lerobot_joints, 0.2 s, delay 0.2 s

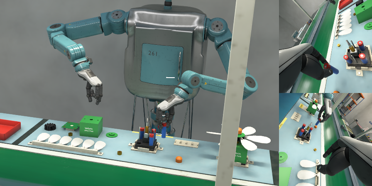R joints 56 71 -64 119 86 -51 -21, 406 -238 203, 0 0 -100, 47 88 0, 16, tips 15 25 124, 15 68 126, 6 44 74. L joints 36 34 -50 115 42 -69 7, 428 82 141, 0 0 -100, -64 77 0, 4, tips 15 -34 124, 15 -61 125, 6 -44 67. Torso joints 349. Base. Camera 2046 339 810, -93 -21 -31, -24 97 5
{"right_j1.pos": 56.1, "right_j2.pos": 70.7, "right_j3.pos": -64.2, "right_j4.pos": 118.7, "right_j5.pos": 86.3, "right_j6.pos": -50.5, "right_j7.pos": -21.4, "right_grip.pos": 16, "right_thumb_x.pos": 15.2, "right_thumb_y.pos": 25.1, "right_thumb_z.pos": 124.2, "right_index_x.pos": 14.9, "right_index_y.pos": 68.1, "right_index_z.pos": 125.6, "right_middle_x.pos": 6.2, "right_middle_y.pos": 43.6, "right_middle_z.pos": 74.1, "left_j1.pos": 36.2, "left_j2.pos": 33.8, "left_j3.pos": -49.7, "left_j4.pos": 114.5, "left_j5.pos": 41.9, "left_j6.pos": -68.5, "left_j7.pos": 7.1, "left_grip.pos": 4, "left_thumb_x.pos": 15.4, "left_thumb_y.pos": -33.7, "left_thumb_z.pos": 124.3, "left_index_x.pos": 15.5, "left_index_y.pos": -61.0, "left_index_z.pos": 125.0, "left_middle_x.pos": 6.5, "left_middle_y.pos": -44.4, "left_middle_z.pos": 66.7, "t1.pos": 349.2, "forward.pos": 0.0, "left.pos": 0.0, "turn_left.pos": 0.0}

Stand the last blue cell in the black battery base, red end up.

{"right_j1.pos": 56.1, "right_j2.pos": 70.7, "right_j3.pos": -64.2, "right_j4.pos": 118.7, "right_j5.pos": 86.3, "right_j6.pos": -50.5, "right_j7.pos": -21.4, "right_grip.pos": 16, "right_thumb_x.pos": 15.4, "right_thumb_y.pos": 24.5, "right_thumb_z.pos": 124.2, "right_index_x.pos": 14.7, "right_index_y.pos": 67.9, "right_index_z.pos": 125.6, "right_middle_x.pos": 6.1, "right_middle_y.pos": 43.1, "right_middle_z.pos": 74.2, "left_j1.pos": 40.0, "left_j2.pos": 21.7, "left_j3.pos": -55.8, "left_j4.pos": 112.5, "left_j5.pos": 36.9, "left_j6.pos": -74.4, "left_j7.pos": 10.4, "left_grip.pos": 0, "left_thumb_x.pos": 16.5, "left_thumb_y.pos": -48.5, "left_thumb_z.pos": 119.8, "left_index_x.pos": 17.6, "left_index_y.pos": -47.5, "left_index_z.pos": 120.4, "left_middle_x.pos": 6.5, "left_middle_y.pos": -44.4, "left_middle_z.pos": 63.7, "t1.pos": 349.1, "forward.pos": 0.0, "left.pos": 0.0, "turn_left.pos": 0.0}
